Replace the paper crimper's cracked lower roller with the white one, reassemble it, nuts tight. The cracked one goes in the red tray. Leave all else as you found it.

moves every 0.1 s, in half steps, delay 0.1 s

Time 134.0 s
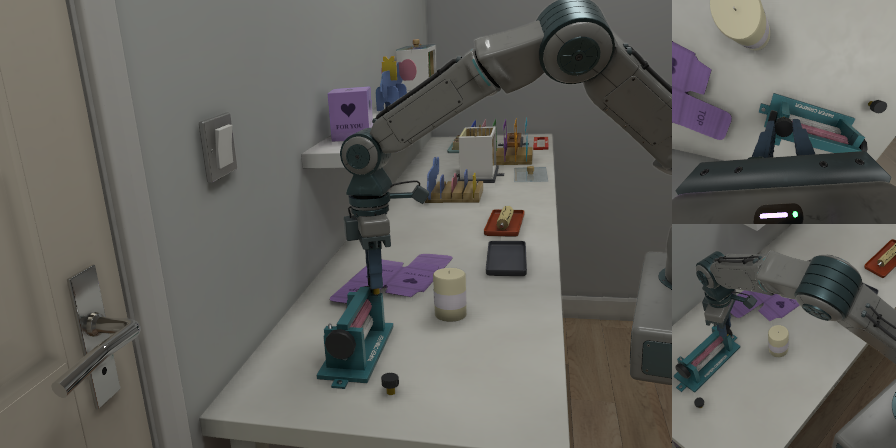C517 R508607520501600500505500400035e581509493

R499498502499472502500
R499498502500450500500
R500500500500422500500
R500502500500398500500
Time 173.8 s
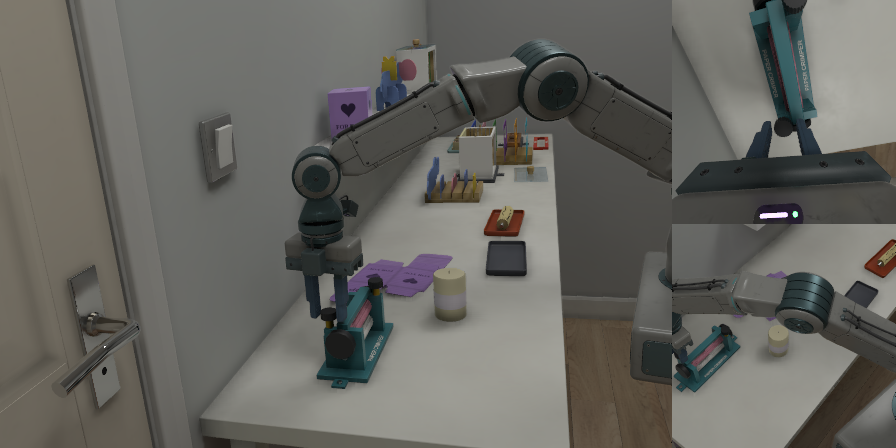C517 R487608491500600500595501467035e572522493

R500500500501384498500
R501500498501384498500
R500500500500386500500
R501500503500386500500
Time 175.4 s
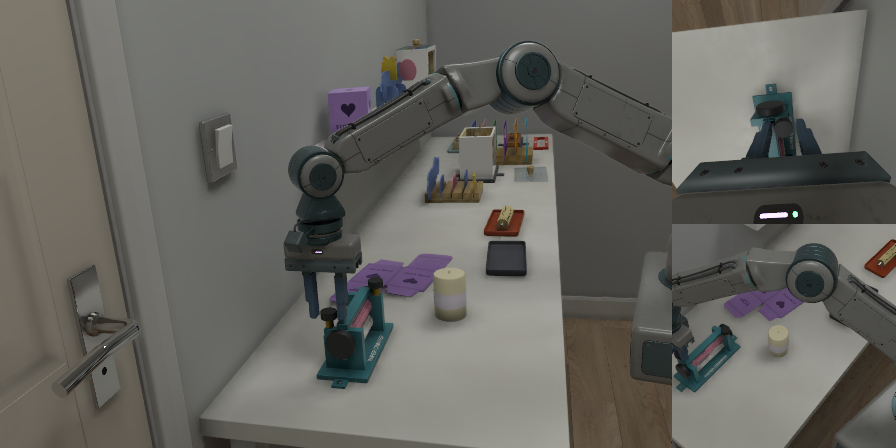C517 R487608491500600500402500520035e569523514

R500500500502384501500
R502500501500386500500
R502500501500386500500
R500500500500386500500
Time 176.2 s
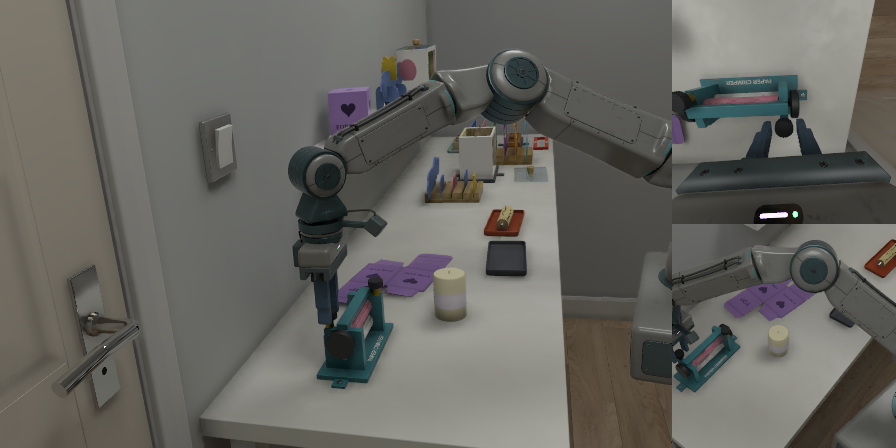C517 R487608491500600500484500401025e567527523

R499500502500462500500
hold
hold
hold
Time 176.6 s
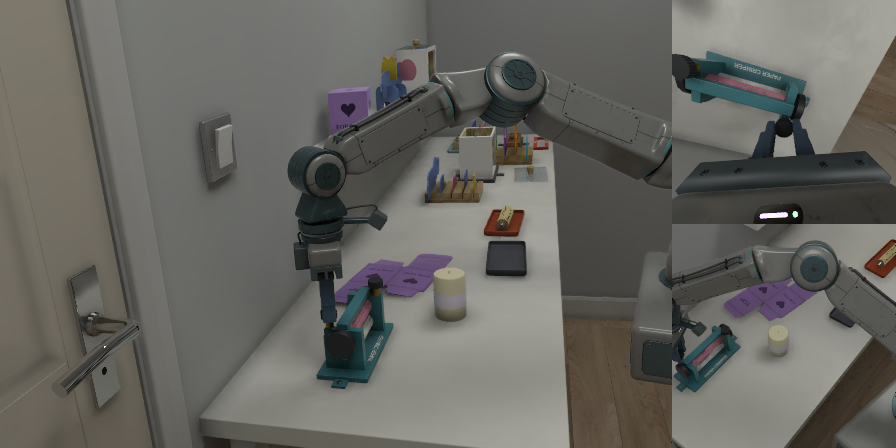C517 R487607491500600500508500400024e566528525

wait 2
R500500500500528500500e500500500
R500500500500558500500
R500500500500586500500
R500500500500604500500
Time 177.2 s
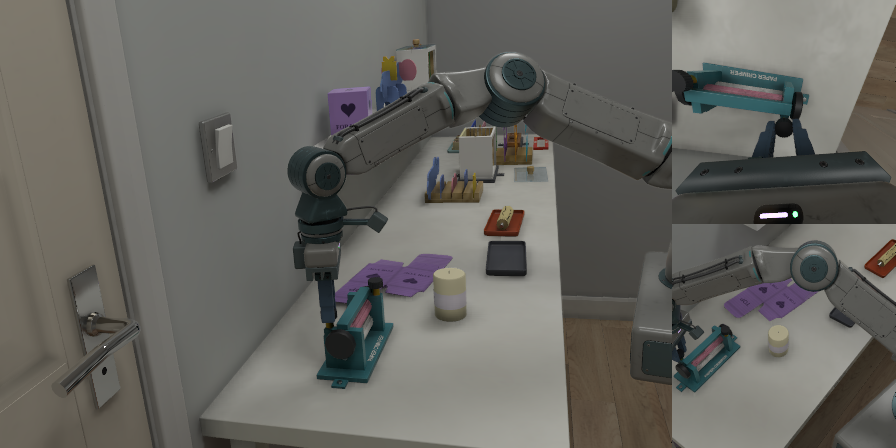C517 R487608491500600500488500401024e566528525

R500500500498612499500
R500500500498614499500
R500500500497614501500
R500500500497616501500
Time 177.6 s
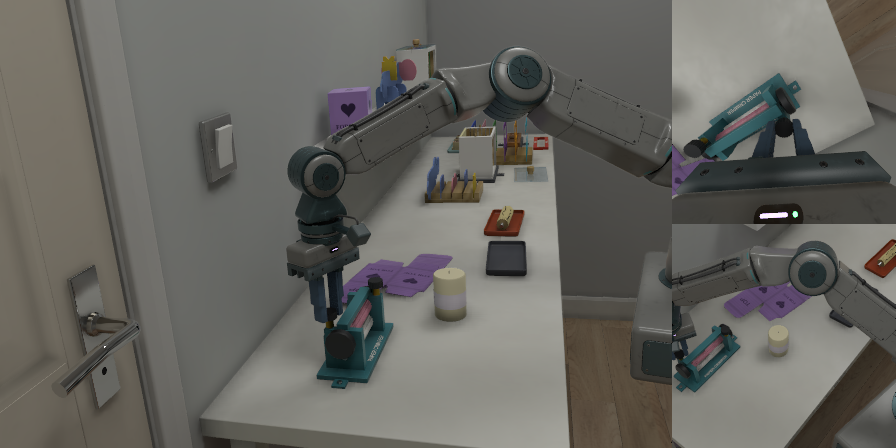C517 R487608491500600501423500437024e567525520

R500500500497616501500
R500500500499614502500
R500500500499614502500
R500500500499614502500
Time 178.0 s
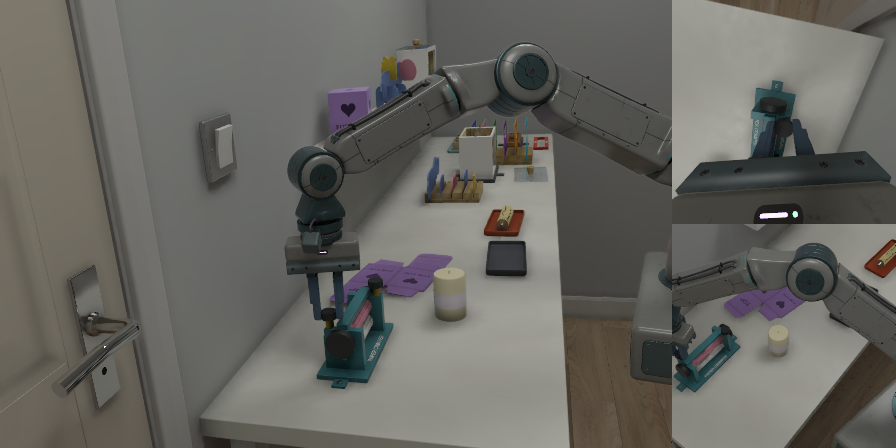C517 R487608491501600501401500513024e568523515

R500500500499614502500
R500498500499616502500
R500498500499616502500
R500498500499614504500
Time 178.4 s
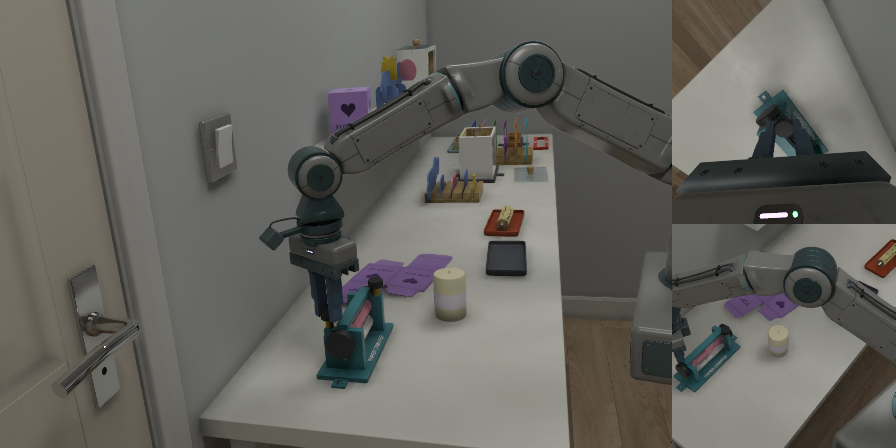C517 R487608491501600501442500581024e569522510

R500498500499614504500
R500498500499614502500
R500498500499616502500
R500498500499616502500
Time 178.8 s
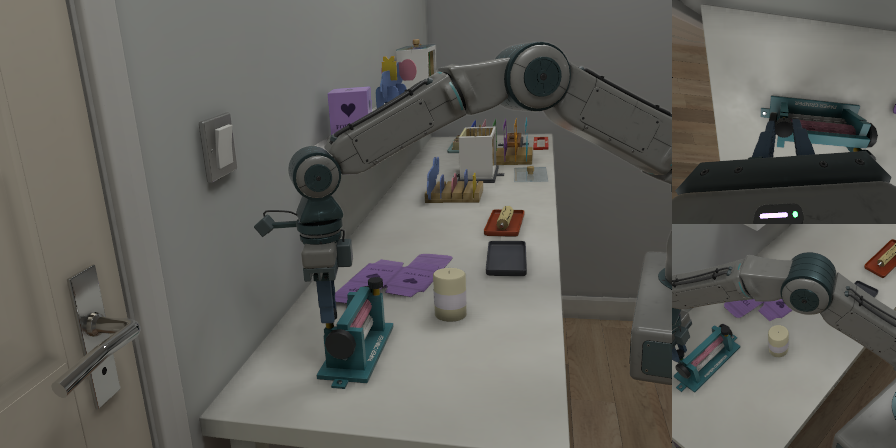C517 R487608491501600500520500598024e570522505

R500498500501614503500
R500498500501614503500
R500498500501614503500
R500498500501614503500
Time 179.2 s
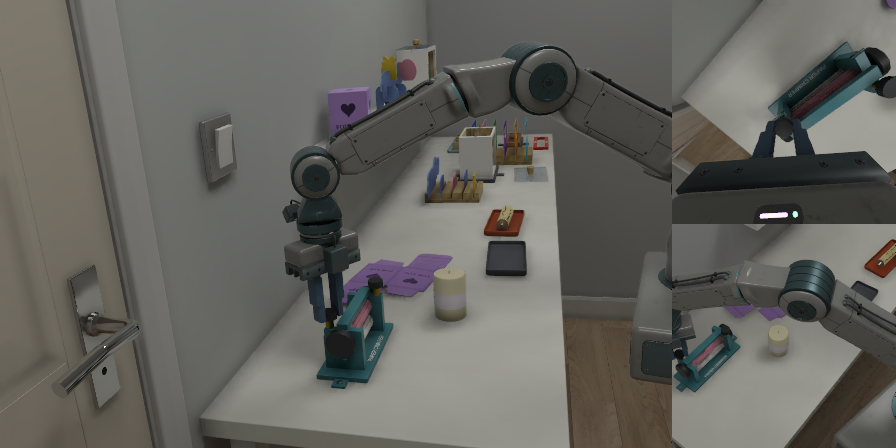C517 R487608491501600500585499553024e570521499

R500498500501614503500
R500498500501616503500
R500498500501616503500
R501498498501614503500
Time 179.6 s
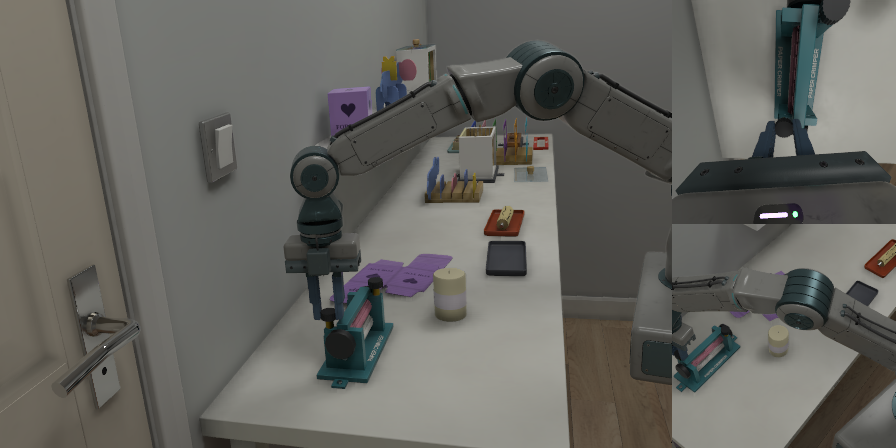C517 R487608491501600500596499474024e571522494

R501498498502614501500
R499498497502610501500
R498498499500592500500
R500498500500566500511
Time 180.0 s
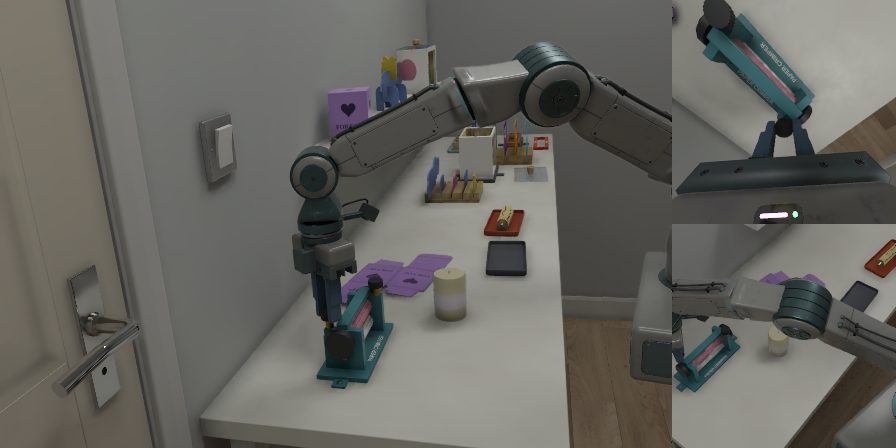C517 R487608491500600500548500412024e572523489

R500498500502532501500
R500500500500502500500
R500502500500474500500
R500500500500450500500
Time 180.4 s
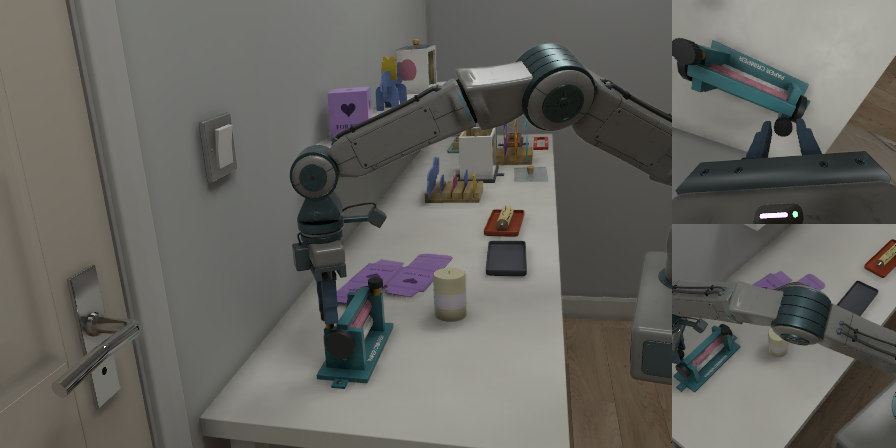C517 R487607491500600500521500402035e572524487

R502500501502422501500
R501500503502398501500
R501500503500388500500
R500498500500386500500
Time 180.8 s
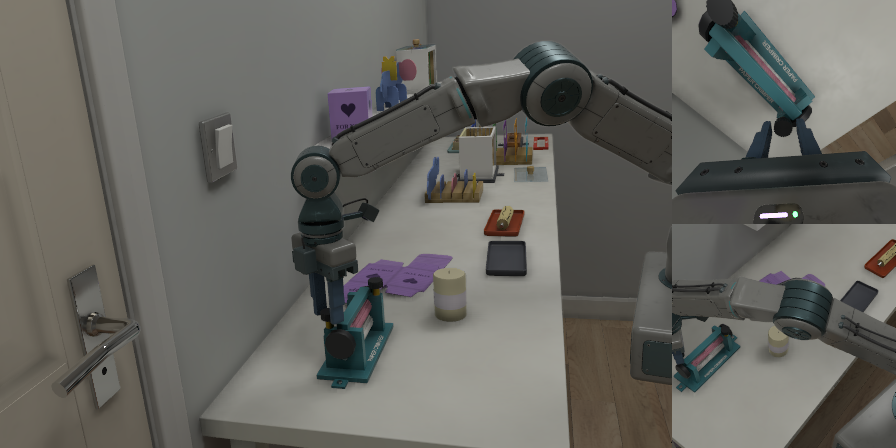C517 R487608491500600500567501425035e572522490

R500498500500386500500
R500500500503384499500
R499500502502384501500
R500500500500386500500
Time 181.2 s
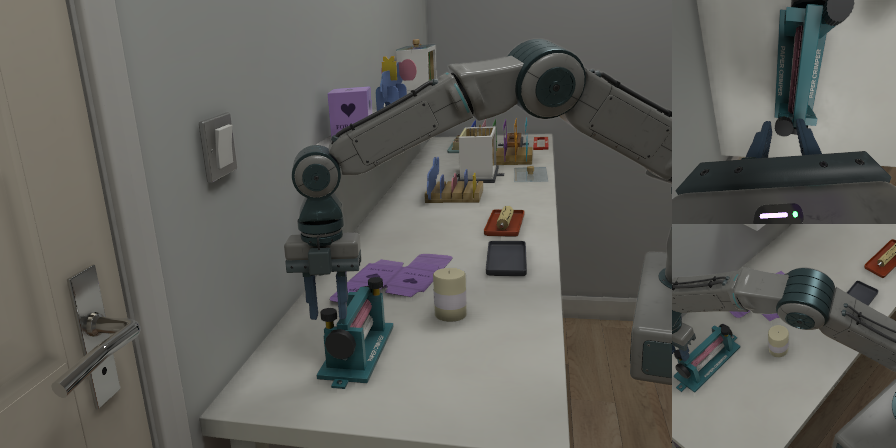C517 R487607491500600500600500497035e571521495

R502500501500386500500
R500500500501386498500
R500500500502386501500
R499500502502386501500
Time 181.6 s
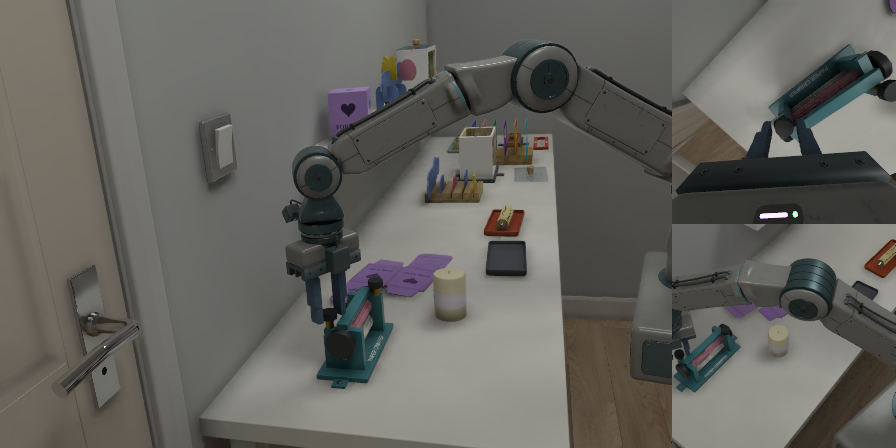C517 R487608491500600500570500571035e570521501

R501498503500384500500
R500498500501384498500
R500500500500386500500
R500502500502386501500
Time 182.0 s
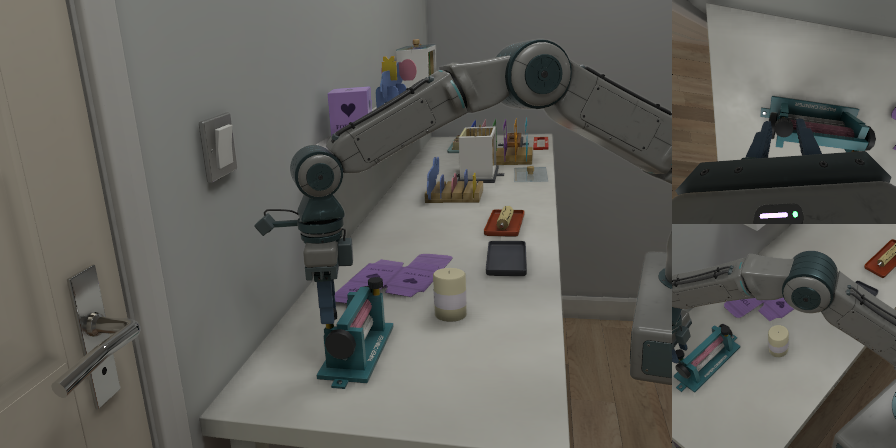C517 R487607491500600500496500600035e570521506

R502500501502386501500
R502500501503386499500
R500500500501386498500
R500500500500386500500
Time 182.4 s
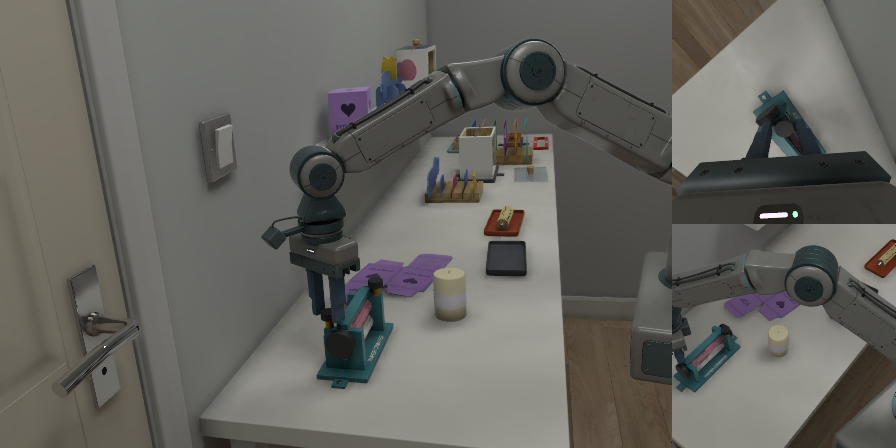C517 R487607491500600501424499565035e569522511

R500500500500384500500
R502500501502384501500
R500500500502386501500
R500500500500386500500
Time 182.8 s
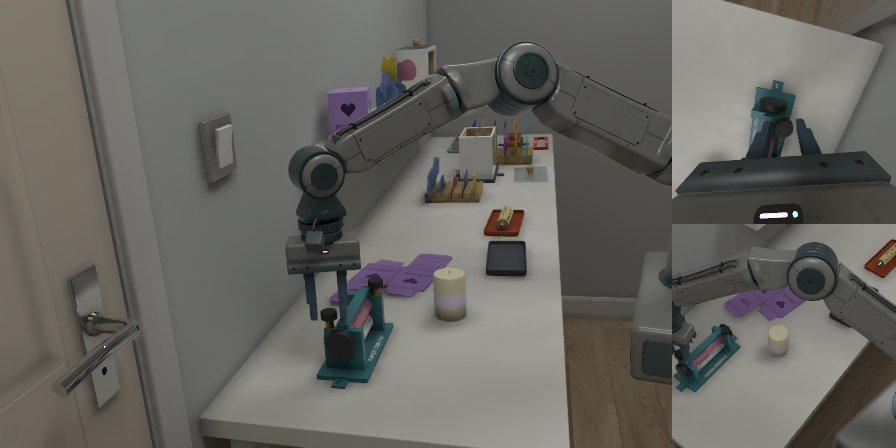C517 R487608491500600500401500489035e568524516

R499500502501386498500
R499500502500386500500
R500500500500386500500
R502498501500388500465
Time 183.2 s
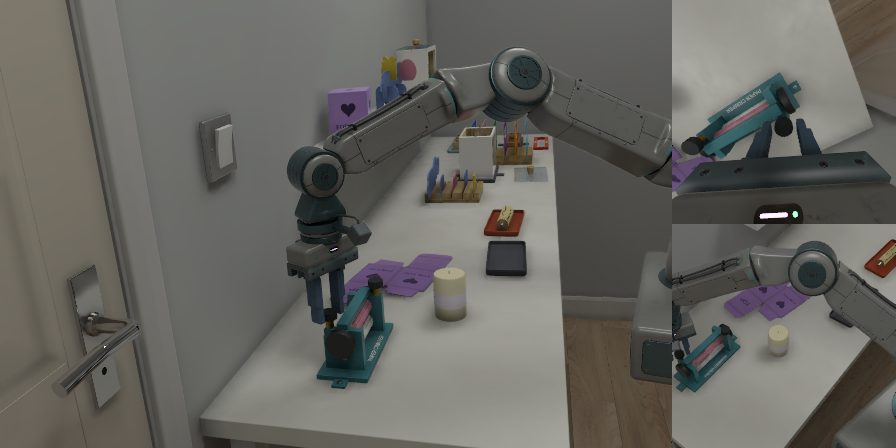C517 R487608491500600500440500420035e567526521

R500500500502408501500e494516521
R500500500502432501500
R500500500500464500500
R500500500502486501500
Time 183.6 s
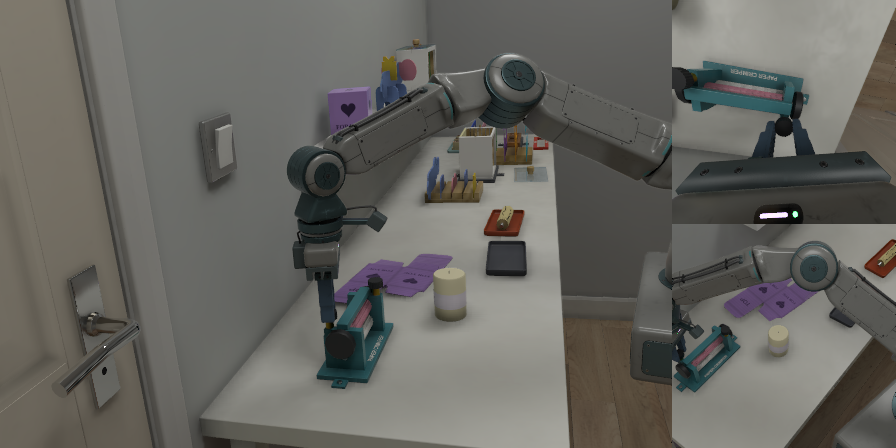C517 R487607491500600500501500400024e566529526

hold
hold
hold
hold
R499500502500528500500
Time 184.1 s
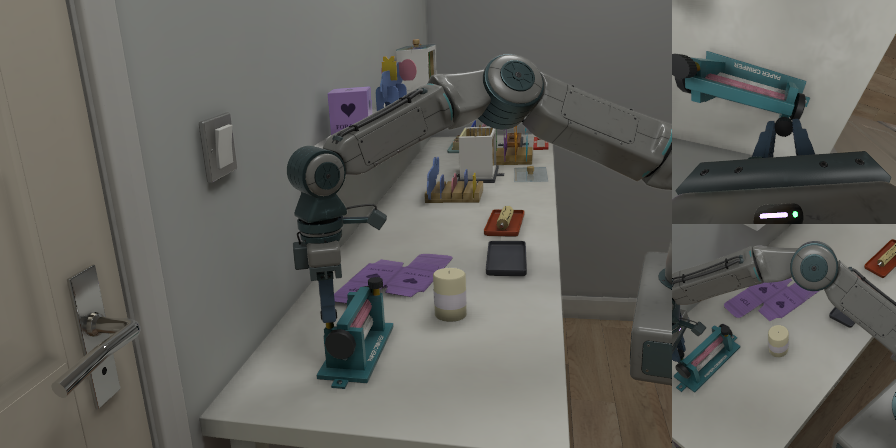C517 R487607491500600500508500400024e566529526

R500500500500558500500
R500500500500586500500
R500500500500604500500
R500500500500614500500
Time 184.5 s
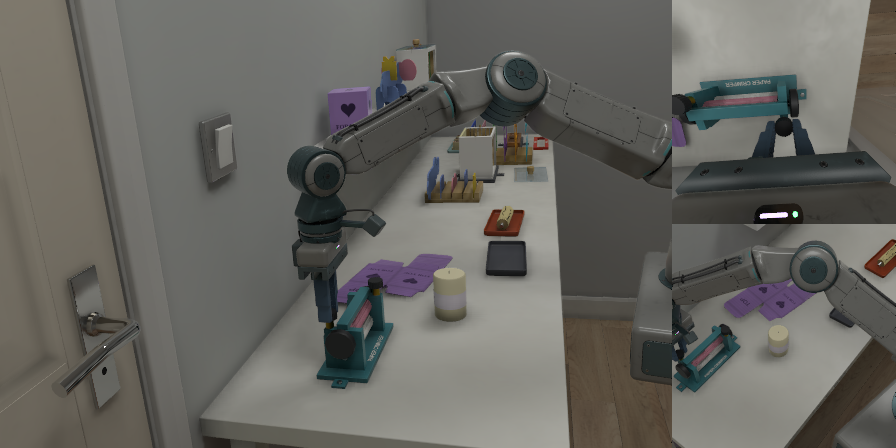C517 R487607491500600500463500407024e566528524

R500500500500614500500
R500500500500614500500
R500500500500614500500
R500500500499616502500
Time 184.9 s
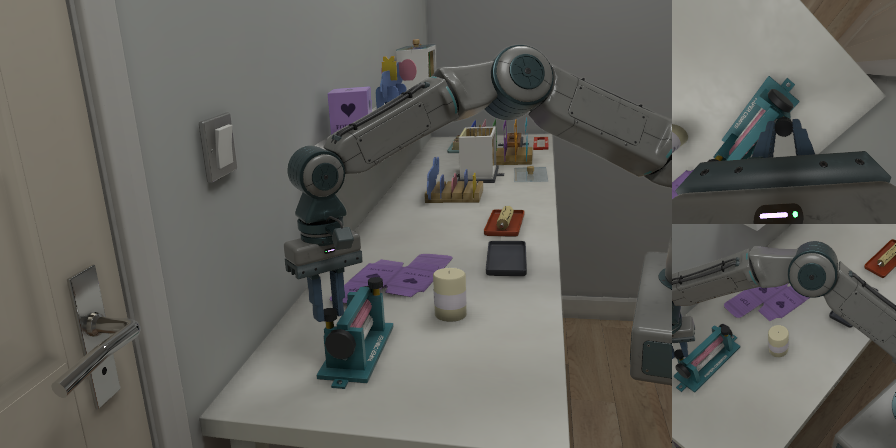C517 R487607491500600501407500463024e568525519

R500500500497616501500
R500500500497614501500
R498500499497614501500
R498500499499614502500
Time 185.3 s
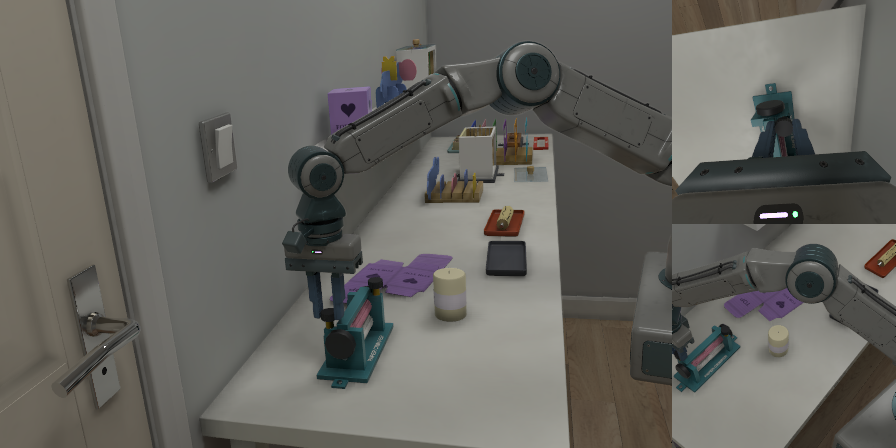C517 R487607491501600501409500542024e568523514

R498500499499616502500
R498500499499616502500
R498500499499614502500
R498500499499614502500
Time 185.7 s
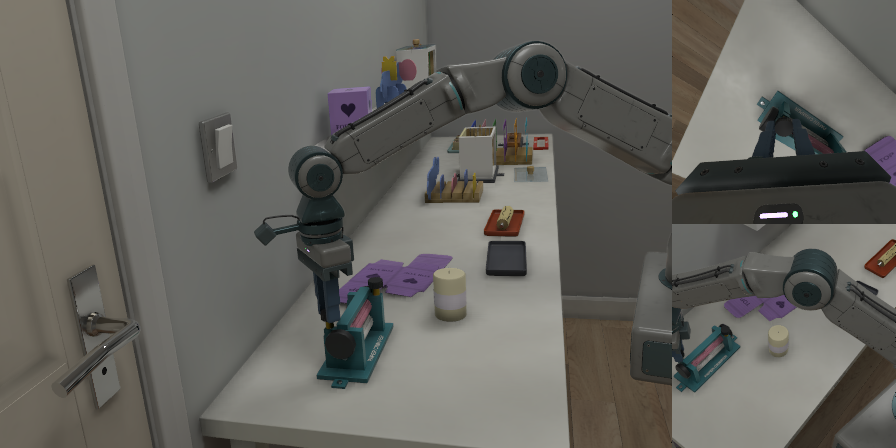C517 R488608491501600501470500595024e569522508

R498500499499614504500
R498500499499614504500
R498500499499614504500
R498500499499616502500
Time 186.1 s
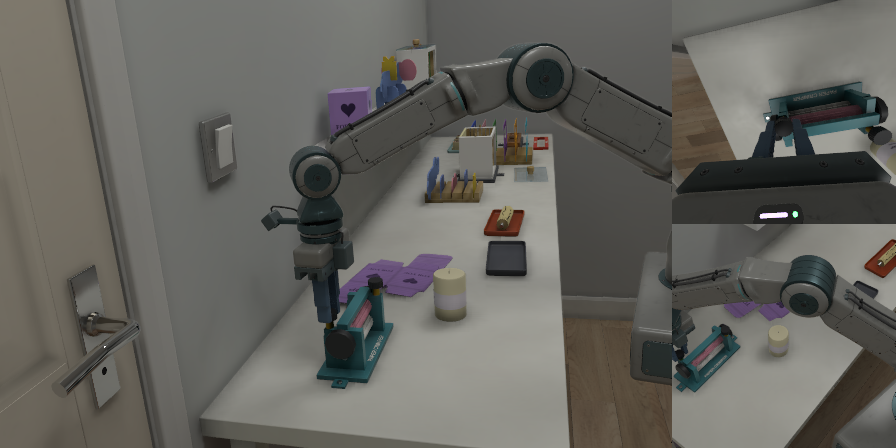C517 R488608491501600500548499588024e570522503

R498500499499616504500
R498500499499614504500
R498500499501614503500
R500500500501614503500
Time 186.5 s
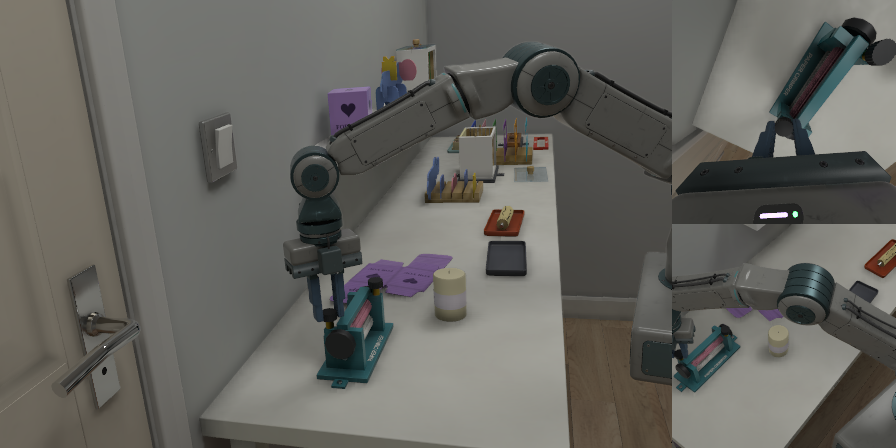C517 R487608491501600500597499525024e570522498

R500500500501616503500
R500500500501616503500
R500500500501614503500
R500500500501614503500
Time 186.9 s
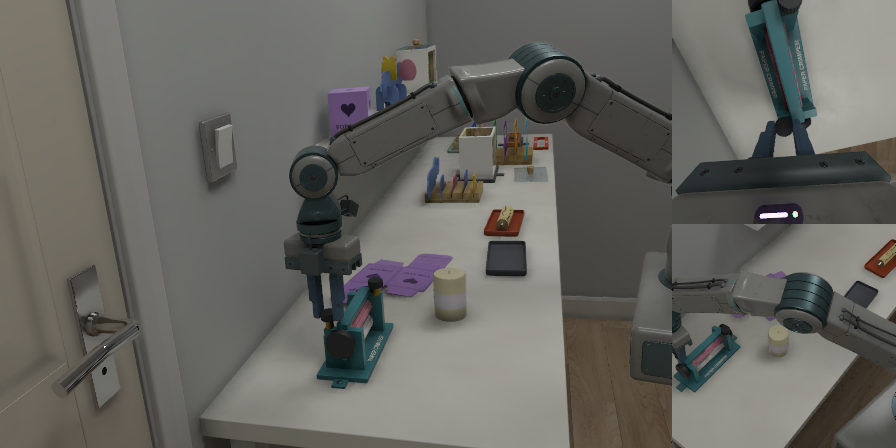C517 R487608491501600499584499446024e571523493

R500500500501610503500
R500500500502592501500
R500500500502568501511
hold
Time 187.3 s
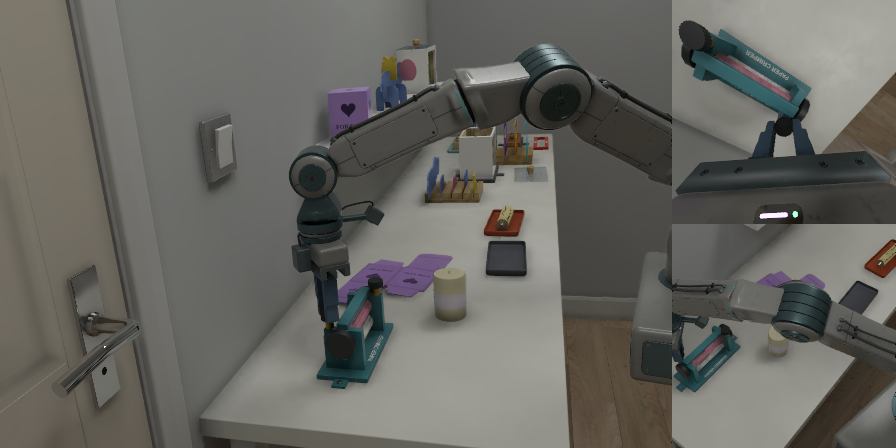C517 R487608491500600499528499404027e572524488

R500500500502502501500
R502500501502472501500
R502498501500448500500
R502500501500420500500
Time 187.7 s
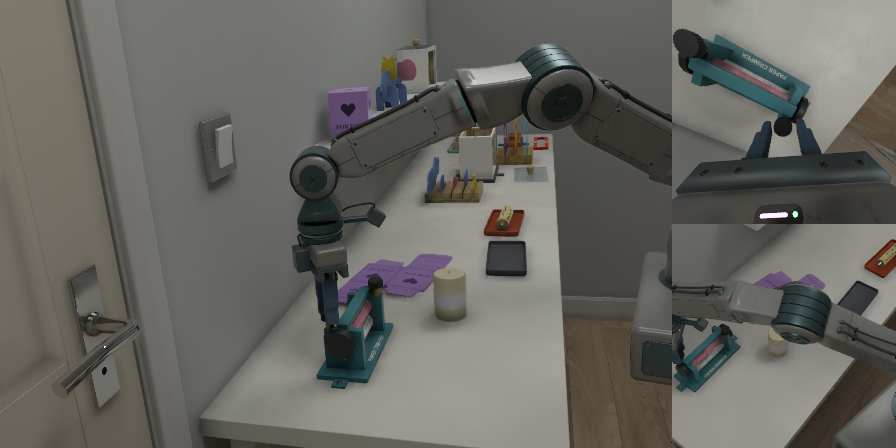C517 R487608491500600500532500405035e572524487

R499500502500400500500
R499500502500388500500
R499498502500386500500
R500500500502384501500
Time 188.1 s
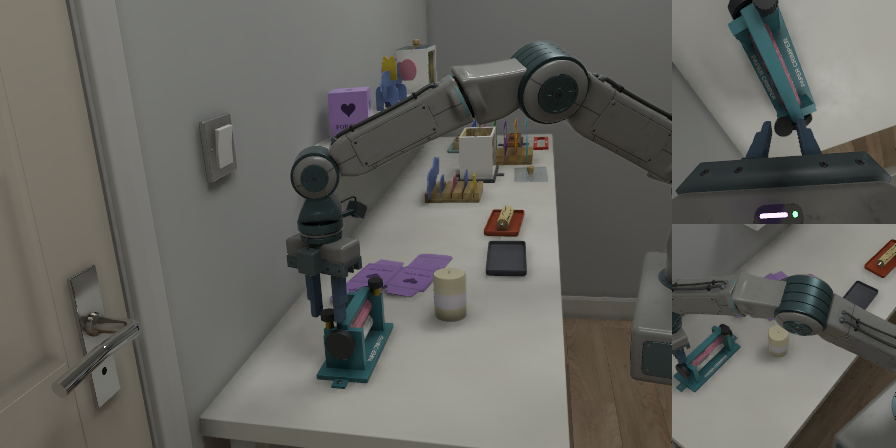C517 R487608491500600500586500449035e571522492

R500500500502384501500
R500500500500384500500
R499500502500386500500
R501500503500386500500
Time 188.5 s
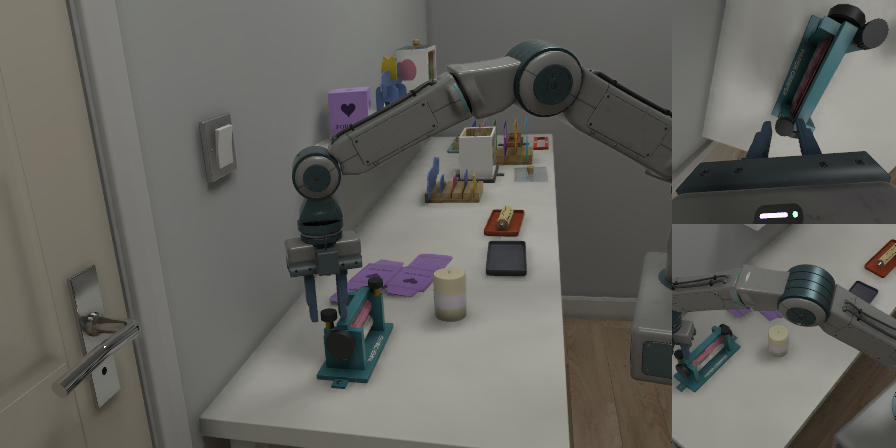C517 R487608491500600500596500529035e571521497

R502500501501386498500
R500500500503384499500
R500500500502384501500
R500500500500386500500
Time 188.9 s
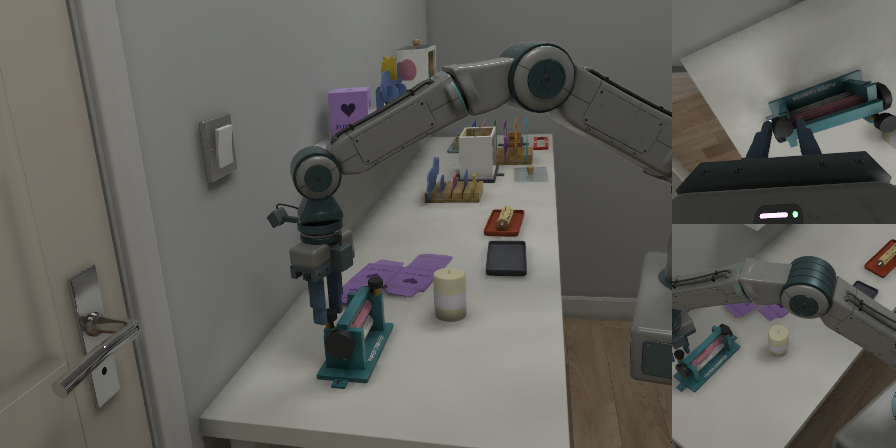C517 R487608491500600501544499590035e570521502

R500500500500386500500
R500500500500386500500
R502500501500384500500
R502500501503384499500
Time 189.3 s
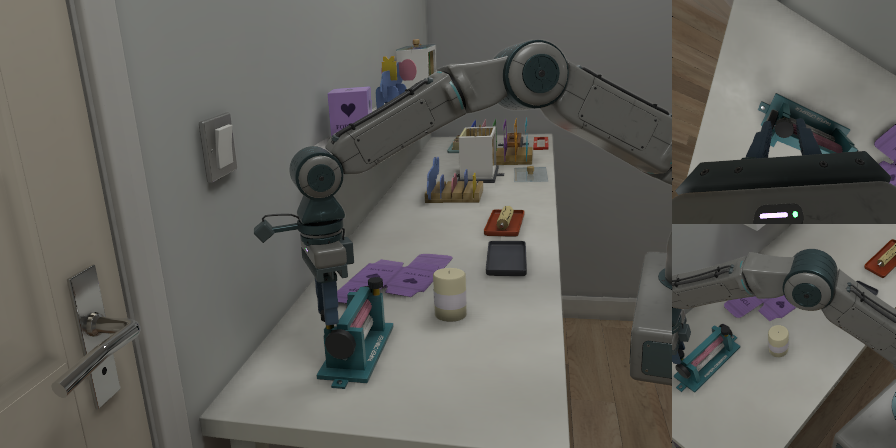C517 R487608491500600500465500594035e570521508

R500502500503384499500
R500500500500386500500
R499498502500386500500
R499498502500386500500
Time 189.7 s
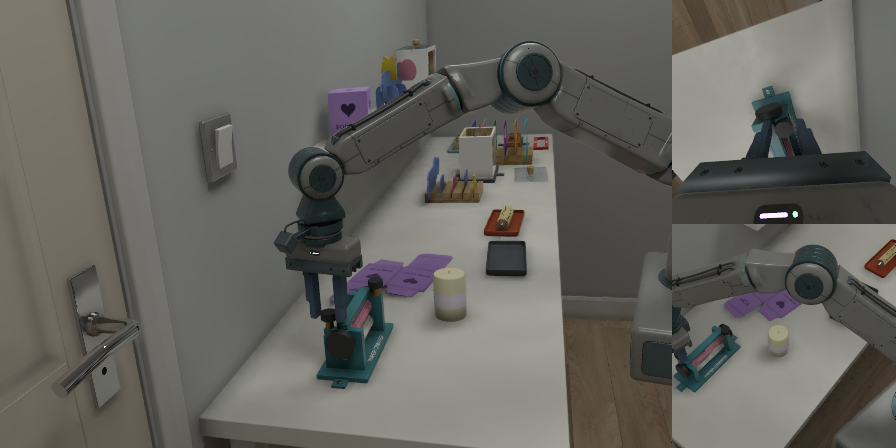C517 R487608491500600500408500538035e569523513

R500502500502384501500
R500502500500384500500
R502500501500388500465
R500500500500408500500
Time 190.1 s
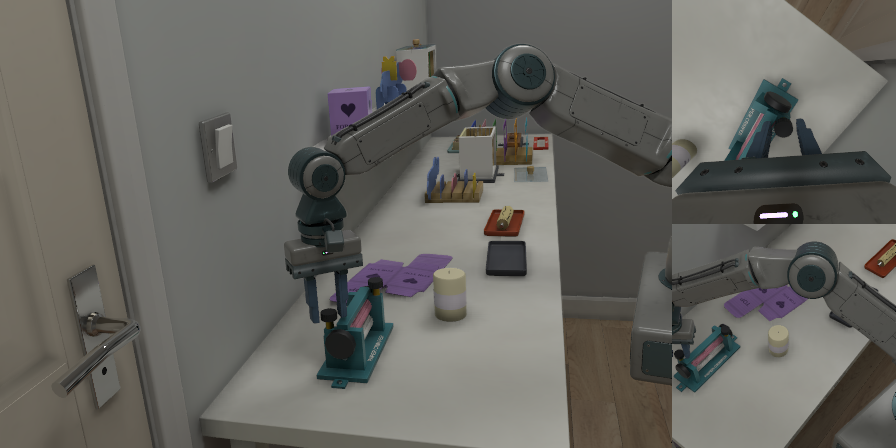C517 R487608491500600500409500458035e568524518

R500500500502434501500
R500500500502464501500
R500500500500486500500
hold
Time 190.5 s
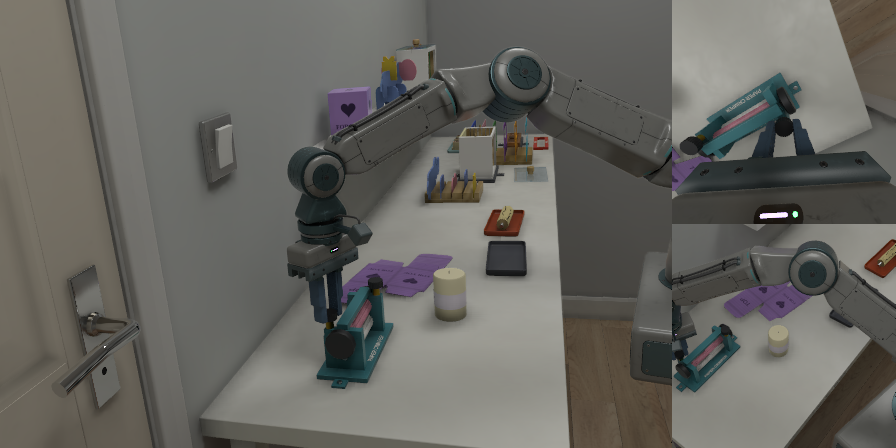C517 R487608491500600500433500425024e567526521

hold
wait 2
R500500500500524500500
R500500500500550500500
R500500500500574500500
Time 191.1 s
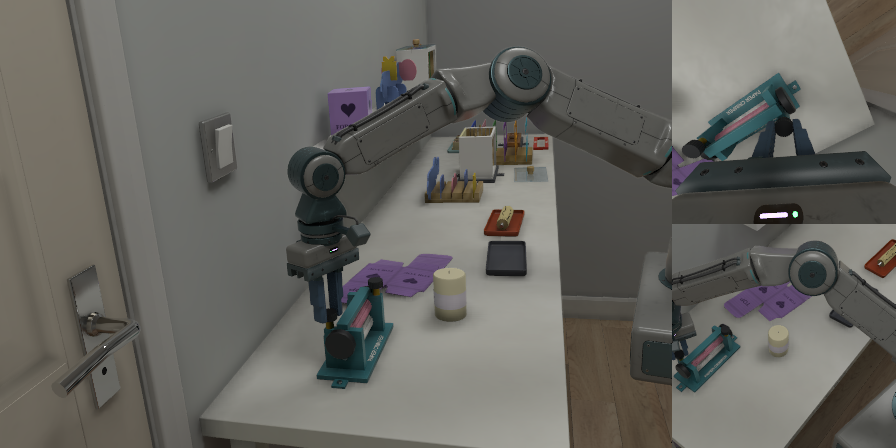C517 R487608491500600500426500433024e567526521

R500500500500588500500
R501500498500596500500
R501500498500598500500
R501500498500598500500
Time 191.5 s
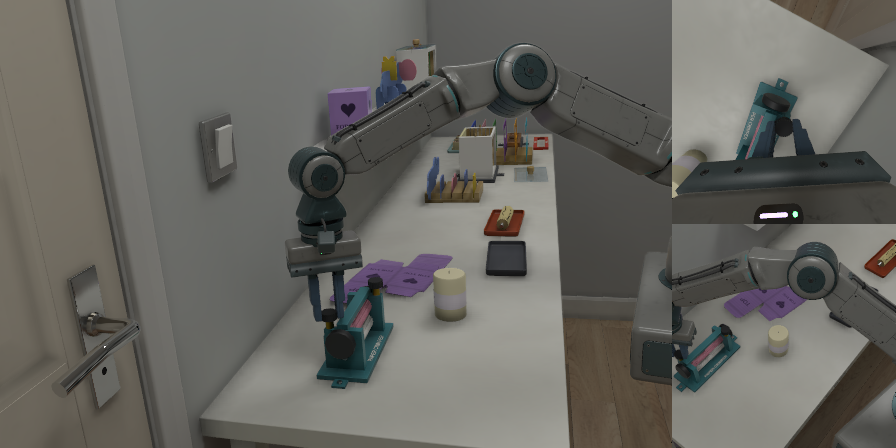C517 R487608491500600500401500489024e568524517

R498500499499598502500
R498500499499598502500
R498500499499596502500
R498500499499590502500e502496488
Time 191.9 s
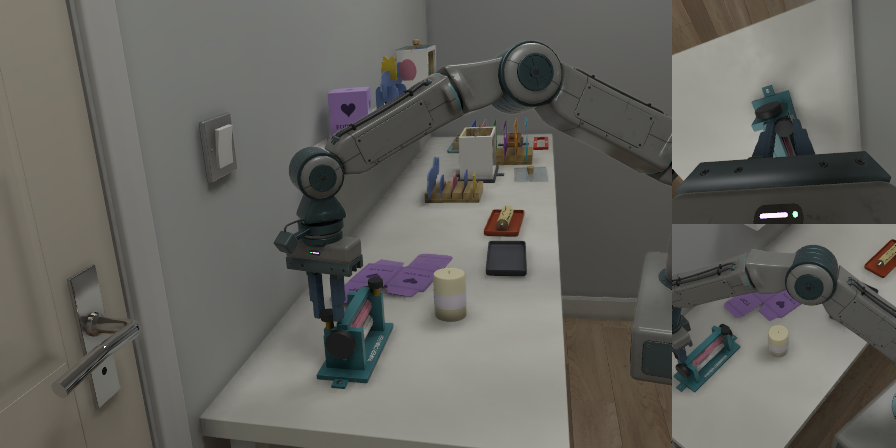C517 R487608491500600501417500556024e569523512

R498500499499582502500
R498500499499574502500
R498500499499570502500
R498500499499568502500
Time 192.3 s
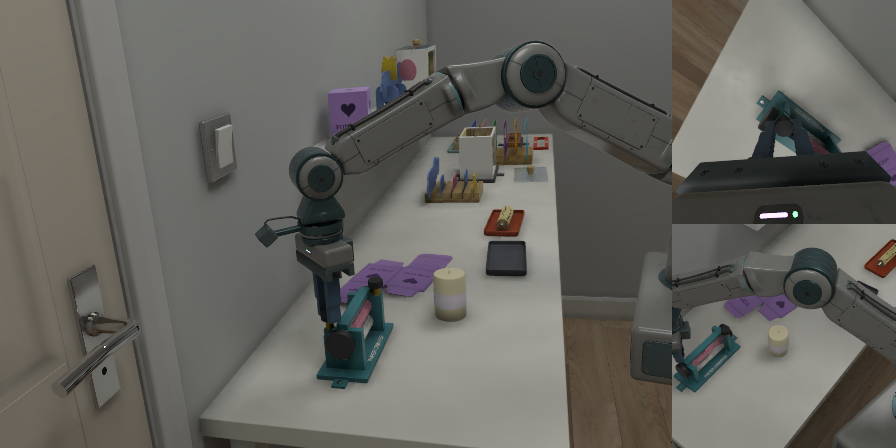C517 R488608491501600501460500592024e569522509

R498500499499566502500
R498500499499566502500
R498500499499566502500
R498500499499566502500
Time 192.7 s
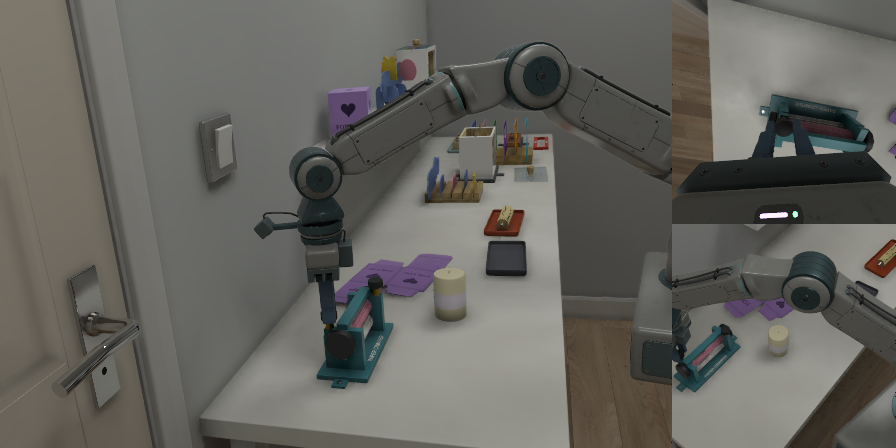C517 R488608491501600501507499600024e569522506

R498500499499566504500
R498500499499566504500
R498500499499566502500
R498500499499568502500
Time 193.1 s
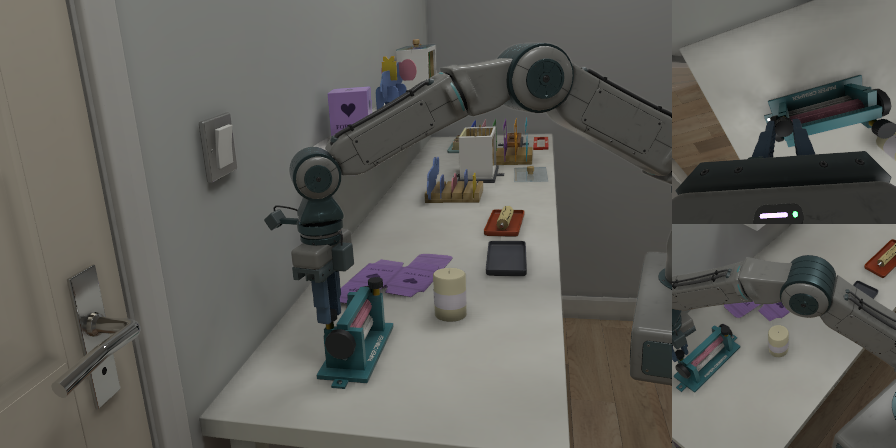C517 R488608491501600501552499585024e570522503

R498500499499568504500
R498498499499566504500
R498498499499566502500
R498498499499566502500
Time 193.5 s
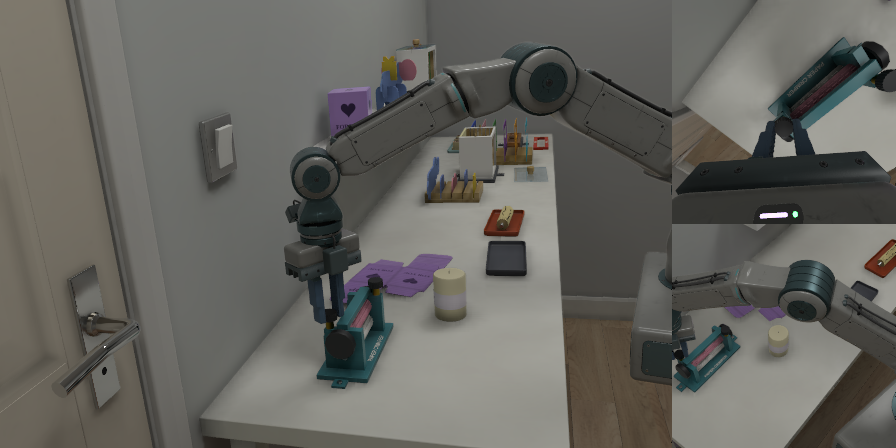C517 R487608491501600500585499552024e570522500

R497498501501566503500
R500498500501566503500
R500498500501568503500
R500498500501568503500
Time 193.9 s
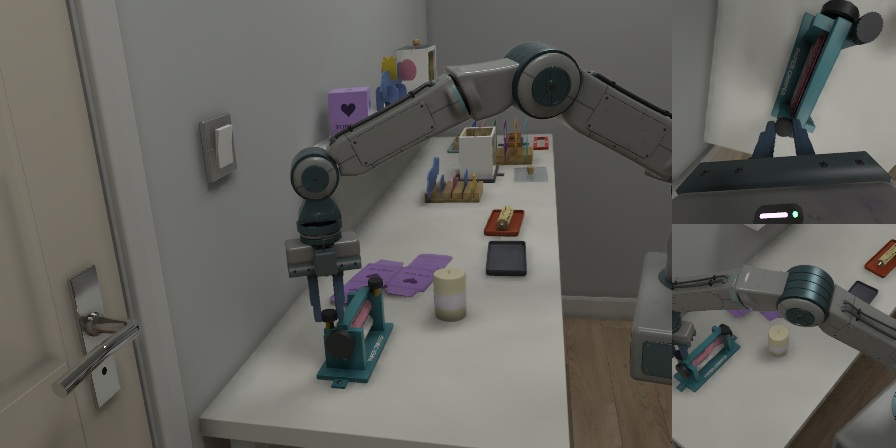C517 R487608491501600500600499507024e571522497

R500498500501566503500
R500498500501566503500
R500498500501566503500
R500498500501566503500
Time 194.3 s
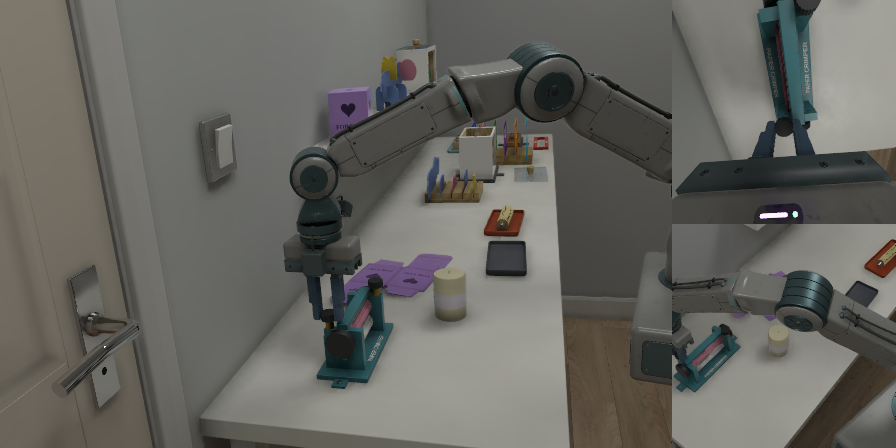C517 R487608491501600500592499460024e571522494

R500498500501566503500
R500498500501566503500
R500498500501568503500
R500498500501568503500
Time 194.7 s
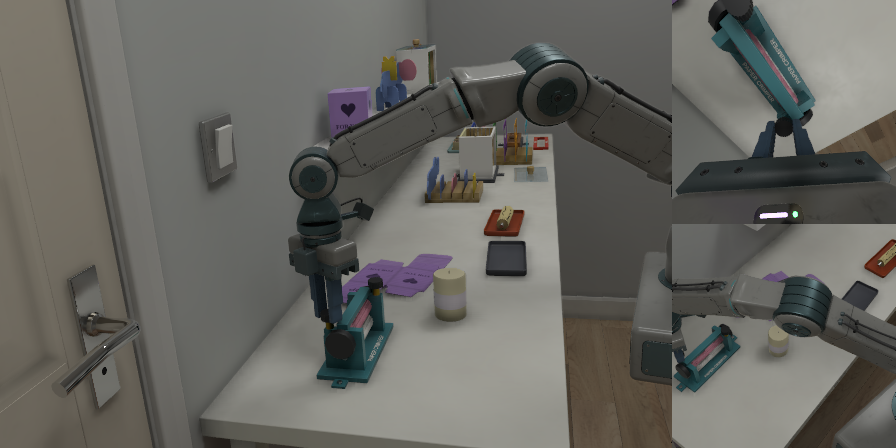C517 R487608491501600500563499423024e571523491

R500498500501564503500
R500500500500492500500
hold
hold
